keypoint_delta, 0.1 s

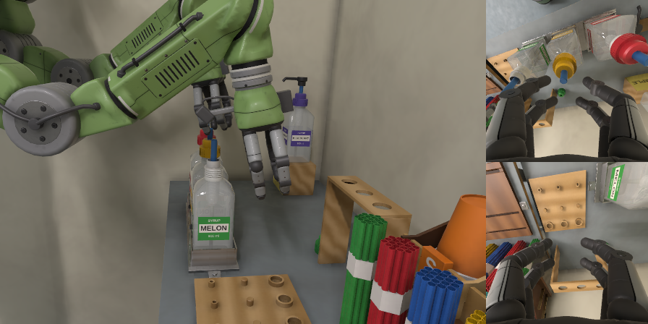R 51 184 554, 23 97 2, -6 0 100, 43, tips 19 -30 147, 18 29 147, -18 30 146, -18 -29 147. L -48 144 818, 25 97 -6, 16 2 99, 48, tips 18 31 146, 18 -33 147, -18 -23 145, -18 23 145. Base. Camera 1156, 1 27 96, 100 -5 0

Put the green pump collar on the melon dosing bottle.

R510508561500495482526496490t500499500i500501500m500501500r500499500 L507478529493501502503502510t500500500i500501499m500492501r500508501 B500500500
